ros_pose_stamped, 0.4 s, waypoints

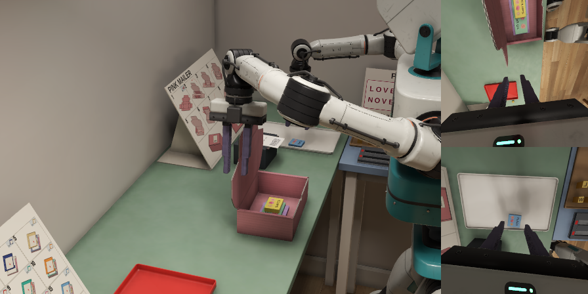R 445 -479 82, 0 0 -100, -99 17 0, 57. L 496 164 236, -1 21 -98, -100 3 2, 33. Base. Camera 155 1489 969, 25 -86 -44, -96 -27 -1
right_pose: {position: {x: 0.4445, y: -0.4787, z: 0.0816}, orientation: {x: 0.645, y: -0.764, z: -0.001, w: 0.001}}
right_gripper: {position: 0.0565}
left_pose: {position: {x: 0.4957, y: 0.1638, z: 0.2360}, orientation: {x: -0.694, y: 0.713, z: 0.079, w: 0.070}}
left_gripper: {position: 0.0330}
base: {forward: 0.0000, left: 0.0000, turn_left: 0.000}

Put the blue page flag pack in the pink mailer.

right_pose: {position: {x: 0.4443, y: -0.4763, z: 0.0182}, orientation: {x: 0.646, y: -0.764, z: 0.000, w: 0.001}}
left_pose: {position: {x: 0.4958, y: 0.1636, z: 0.2359}, orientation: {x: -0.694, y: 0.713, z: 0.079, w: 0.070}}
base: {forward: -0.0001, left: 0.0000, turn_left: 0.000}
